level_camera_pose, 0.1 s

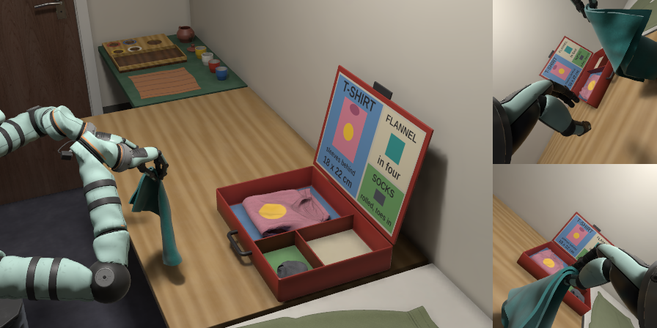R -230 822 1341, 28 92 29, 84 -38 39, 0, tips 13 29 106, 18 42 106, 4 41 105. L -345 890 1514, 35 92 14, -94 35 2, 40, tips 13 -13 104, 18 -66 106, 3 -66 105. Base. Camera 1882, -1 51 86, 100 2 0
R442705585528592529584462539000t500500500i500500500m500500500 L414723629535592514406535502040t500500500i500500500m500500500 B500500500

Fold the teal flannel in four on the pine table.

Rt506543474i497473483m500487492
